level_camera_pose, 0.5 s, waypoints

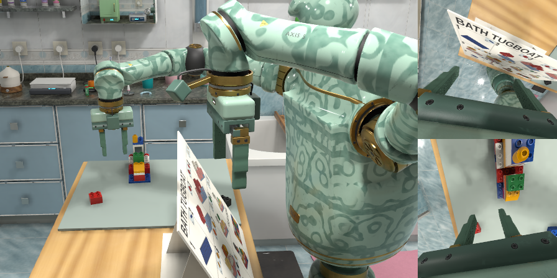R -264 501 1247, 1 100 1, 97 -1 25, 45. L 33 305 696, 1 100 0, -22 1 98, 110. Base. Camera 619, 0 35 94, 100 0 0
R434625562501600501597499525045 L508576424501600500478501598110 B500500500

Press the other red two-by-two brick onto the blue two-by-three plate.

R424642537500600501593500536045
